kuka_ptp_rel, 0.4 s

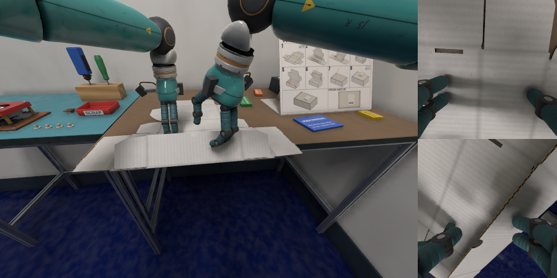R joints 66 38 -53 101 -118 82 32, 485 -35 868, 21 26 -94, -77 -55 -32, 59, tips 0 -39 145, 12 37 147, -12 38 147. L joints 85 17 -66 37 -104 82 37, 598 62 819, -1 0 -100, 100 1 -1, 93, tips 0 56 145, 12 -54 147, -12 -54 147. Torso joints 473. Base. Head -6 35. Camera 192 -9 1043, 82 -8 -57, -10 -99 0

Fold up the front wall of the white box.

R: PTP_REL {A1 1.33, A2 -2.35, A3 -0.88, A4 -6.40, A5 1.08, A6 0.21, A7 -2.25}
R: GRIP(45.2)
L: PTP_REL {A1 0.23, A2 -0.43, A3 0.03, A4 -1.02, A5 0.07, A6 -0.08, A7 -0.53}
L: GRIP(96.8)
L: SET_thumb({thumb_x 0.0, thumb_y -1.4, thumb_z 0.4})
L: SET_index({index_x 0.0, index_y -0.9, index_z 0.0})
L: SET_middle({middle_x 0.0, middle_y -1.4, middle_z -0.8})
